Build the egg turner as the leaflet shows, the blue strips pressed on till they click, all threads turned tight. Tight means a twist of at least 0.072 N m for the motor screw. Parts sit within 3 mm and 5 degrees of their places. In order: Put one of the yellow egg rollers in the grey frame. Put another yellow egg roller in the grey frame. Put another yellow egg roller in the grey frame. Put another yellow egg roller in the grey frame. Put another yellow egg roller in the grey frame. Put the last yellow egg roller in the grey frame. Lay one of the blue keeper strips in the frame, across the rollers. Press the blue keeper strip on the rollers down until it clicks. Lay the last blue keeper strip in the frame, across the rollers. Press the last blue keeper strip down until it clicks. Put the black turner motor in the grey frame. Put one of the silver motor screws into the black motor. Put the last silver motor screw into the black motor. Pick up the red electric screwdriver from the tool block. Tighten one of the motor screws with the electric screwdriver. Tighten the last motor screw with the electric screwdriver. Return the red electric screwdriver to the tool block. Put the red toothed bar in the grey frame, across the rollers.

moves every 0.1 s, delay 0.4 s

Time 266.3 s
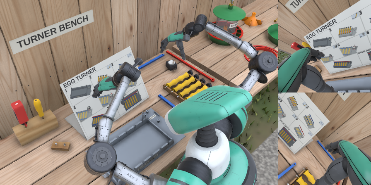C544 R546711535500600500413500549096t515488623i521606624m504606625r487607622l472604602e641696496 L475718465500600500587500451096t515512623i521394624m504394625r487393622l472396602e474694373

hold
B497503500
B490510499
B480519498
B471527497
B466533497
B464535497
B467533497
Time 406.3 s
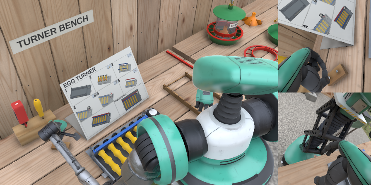C544 R583750476500600500492500400069t515505624i524589626m507588625r490541566l479539560e655701464 L425761444483598504486502401000t517460606i519448608m507457574r491460566l479461559e480737359

Lr500500498
L488502500500498500500t501500500i500500499
L467506500501495501500t500504501i499495500r499500500
L452510501501493501500t500509501i499489500m500500501l500500501
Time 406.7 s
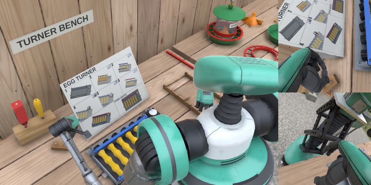C544 R583750476500600500492500400069t515505624i524589626m507588625r490541566l479539560e655701464 L434757443485599504481502402000t517460606i519448608m507457573r491460566l479461559e482737357

L448512501501493501500t500510501i499488500r500500502
L455518501501494501500r500500501
L469527501500496501500t500503499i499496500
L483525500500498501500
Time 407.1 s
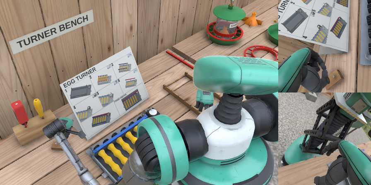C544 R584750476500600500492500400069t515505624i524589626m507588625r490541566l479539560e655701464 L425759443484599504486502401000t517463607i519445608m507457573r490460565l479461559e480736359

L494513500
hold
hold
hold
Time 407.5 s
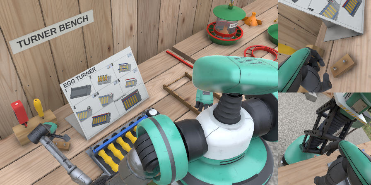C544 R583750476500600500492500400069t515505624i524589626m507588625r490541566l479539560e655701464 L408768444484599503493502400010t517471607i518435608m507457574r490460566l479461559e473733364

L507507503500499501500
L514513505
L511514504
L504512502
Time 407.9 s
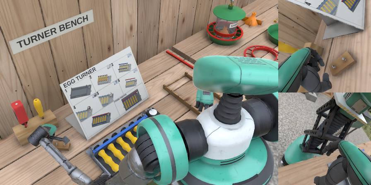C544 R583750476500600500492500400069t515505624i524589626m507588625r490541566l479539560e655701464 L407770444483598504493503400010t517471606i517435608m507457574r490460566l479461560e473733365

L500512500
L500510499
L500506500
hold
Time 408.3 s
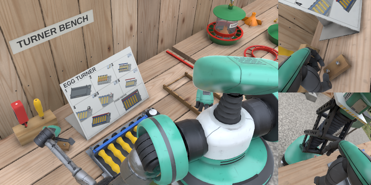C544 R584750476500600500492500400069t515505624i524589626m507588625r490541566l479539560e655701464 L411775445482598503494502400010t517471606i517435608m507457574r490460566l479461560e476735364

hold
hold
L501501499t500501501i500500501
L501500499
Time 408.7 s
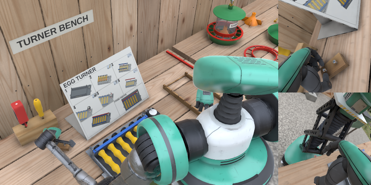C544 R584750476500600500492500400069t515505624i524589626m507588625r490541566l479539560e655701464 L411778445482598504494503400010t517471606i518435607m507457574r490460566l479461560e477735365

Li500500501
L500500500
hold
hold
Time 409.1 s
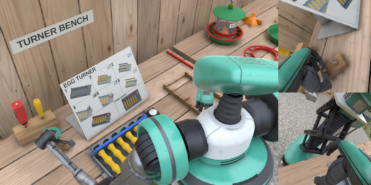C544 R583750476500600500492500400069t515505624i524589626m507588625r490541566l479539560e655701464 L411778445482598504494503400010t517471606i517435607m507457574r490460566l479461560e477735364

Lt500495500i500505500
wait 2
L500500499t500498500i500505500
Lt500502500
Lt501504500i501505500
Li501505500
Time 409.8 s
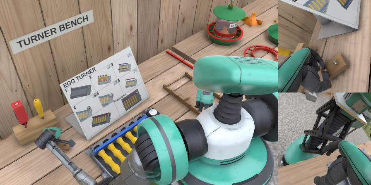C544 R583750476500600500492500400069t515505624i524589626m507588625r490541566l479539560e655701464 L411777445482598504494503400006t517468607i518438608m507457574r490460566l479461560e477735364

Lt500502500i501505500
Li501505500
Lt500498500i500500499
Lm500500499r500500499l500500499
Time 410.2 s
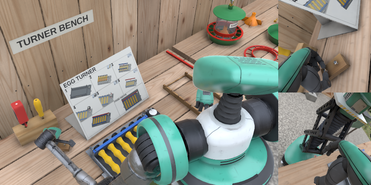C544 R583750476500600500492500400069t515505624i524589626m507588625r490541566l479539560e655701464 L411777445482598504494503400005t518470607i519443608m507457574r490460566l479461560e477735364

Lt500497499i499499500
hold
Lm500500499r500499499
hold
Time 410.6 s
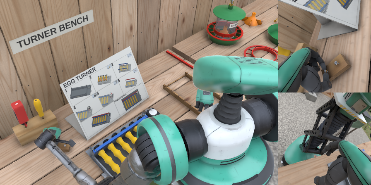C544 R583750476500600500492500400069t515505624i524589626m507588625r490541566l479539560e655701464 L411777445482598503494502400003t518470607i520448608m507457574r490460566l479461560e477735364

hold
L500496500e502501503
L500491500
L500488501
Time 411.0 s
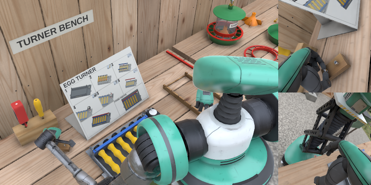C544 R583750476500600500492500400069t515505624i524589626m507588625r490541566l479539560e655701464 L411777445482598503494502400001t518468606i519446608m507457573r490460565l478461559e477735364

L502485500
L510477499500501500500
L519471498500503499500
L533472497500506499500
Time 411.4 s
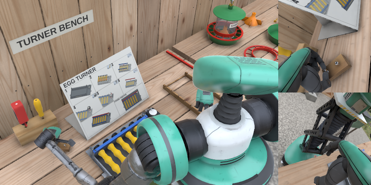C544 R583750476500600500492500400069t515505624i524589626m507588625r490541566l479539560e655701464 L411776445482598504494503400001t518468606i519446608m507457572r490459564l478461559e477735365

L544475497499508499500
L550477496499509498500
L551477496499509498500
L550477496499509498500
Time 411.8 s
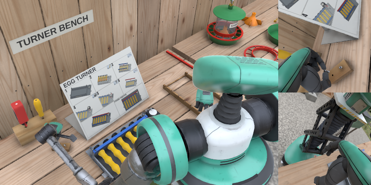C544 R583750476500600500492500400069t515505624i524589626m507588625r490541566l479539560e655701464 L417765445483598504491503400001t518468606i519446608m507457572r490459564l478461559e479736361

L550477498499509497500e510505495
L551479500499509497500e509505499
L551482503499509498500e507503501
L552486508498510498500e505503506
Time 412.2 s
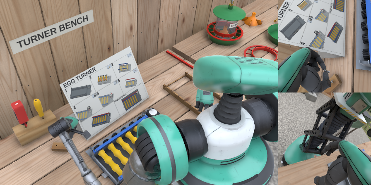C544 R583750476500600500492500400069t515505624i524589626m507588625r490541566l479539560e655701464 L435756443484599505480502402001t518468606i519446608m507457572r490459564l478461559e482737356

L552489514498510497500
L550494521499510497500
L547499526500511497500
L543505531499511497500e504503526
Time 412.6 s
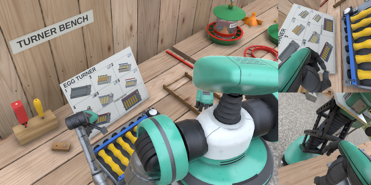C544 R583750476500600500492500400069t515505624i524589626m507588625r490541566l479539560e655701464 L457746443487599506468502405001t518468606i519446608m507457572r490459564l478461559e486739354

L540509535499510498500
L537512539500509498500
L533516541500508498500
L530518542500508498500
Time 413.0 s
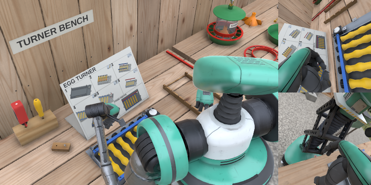C544 R583750476500600500492500400069t515505624i524589626m507588625r490541566l479539560e655701464 L481744453492599506451501413001t518468606i519446608m507457572r490459564l478461559e488740364

L528519543500508498500e512498534
L527520544500508498500e511496535
L529520544501508498500e499489533
L528520543501508498500e491484532
